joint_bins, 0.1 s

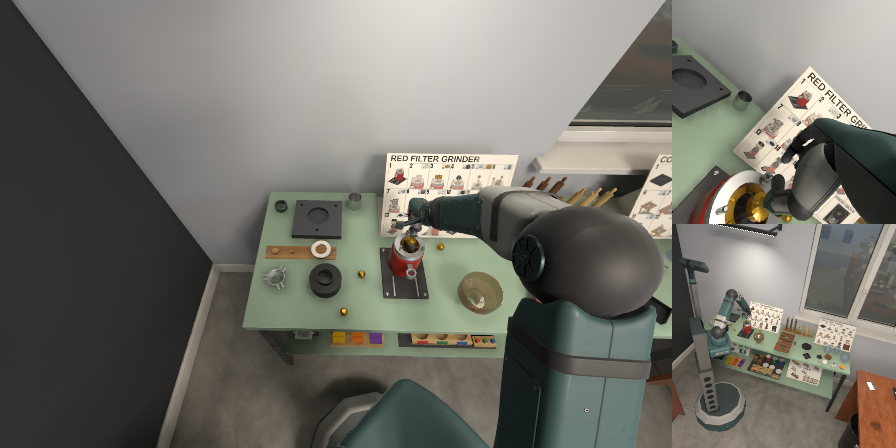R joints -46 40 102 1 0, 474 449 178, 0 0 -100, 70 72 0, 11, tips 18 26 107, 18 61 109, 7 44 67. Torso joints 719. Base. Head 49 54. Camera -12 229 861, 38 44 -81, 76 -65 0

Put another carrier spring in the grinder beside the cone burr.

128 119 127 137 128 23 128 128 128 128 128 128 128 127 130 128 128 128 128 128 128
